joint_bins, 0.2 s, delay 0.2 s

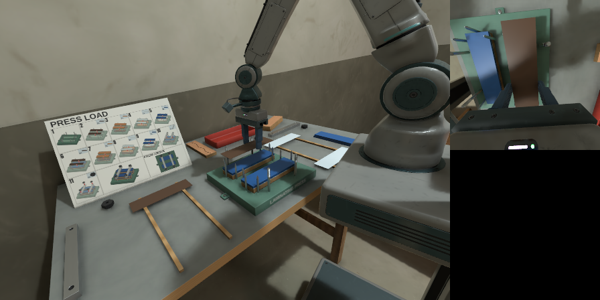R joints 2 25 13 126 -11 30 -58, 451 66 115, -1 0 -100, 98 -22 -1, 54. Torso joints 585. Base. Camera 61 612 404, 63 -65 -42, -75 -66 -10

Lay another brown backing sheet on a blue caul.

127 132 127 129 126 124 129 112 128 128 128 128
